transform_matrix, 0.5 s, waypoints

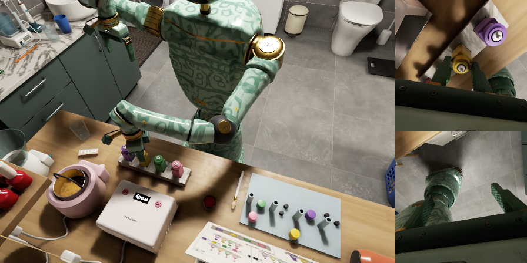R 289 -281 284, 0 0 -100, 0 -100 0, 110. L 533 -14 93, 1 0 -100, -74 -67 -1, 39. Base. Camera 792 431 805, -50 -36 -79, -54 84 -4
right matrix: 1.000 0.000 -0.002 0.289 0.000 -1.000 0.000 -0.281 -0.002 0.000 -1.000 0.284; gripper: 0.110
left matrix: 0.671 -0.741 0.007 0.533 -0.741 -0.671 0.002 -0.014 0.003 -0.007 -1.000 0.093; gripper: 0.039
base: 0.000 0.000 0.000

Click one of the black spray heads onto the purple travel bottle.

right matrix: 1.000 0.000 -0.001 0.289 0.000 -1.000 0.000 -0.281 -0.001 0.000 -1.000 0.284
left matrix: 0.672 -0.741 0.007 0.533 -0.741 -0.672 0.002 -0.014 0.003 -0.006 -1.000 0.126
